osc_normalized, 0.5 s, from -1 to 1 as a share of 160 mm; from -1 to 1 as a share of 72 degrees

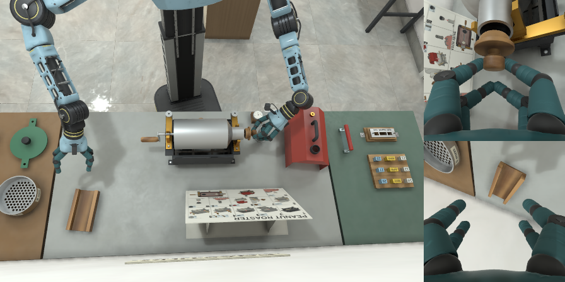R 502 -563 1022, 48 -36 -80, 10 93 -36, 79, tips 18 -48 131, 19 47 131, -19 47 131, -19 -47 131. L 560 133 976, 20 -74 -64, -84 21 -51, 21, tips 19 18 130, 19 -19 131, -19 -5 126, -19 5 126. Base. Camera 881 -247 2026, -31 17 -93, 30 95 8

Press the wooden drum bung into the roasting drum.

[0.000, 0.000, 0.000, 0.000, 0.000, 0.000, -0.40, 0.000, 0.000, 0.000, 0.000, 0.000, 0.000, 0.000, 0.000, 0.000, 0.000, 0.000, 0.000, -0.019, -0.073, -0.001, 0.000, 0.000, 0.000, 0.89, 0.000, 0.000, 0.000, 0.000, 0.000, 0.000, 0.000, 0.000, 0.000, 0.000, 0.000, 0.000, 0.000, 0.000, 0.000]
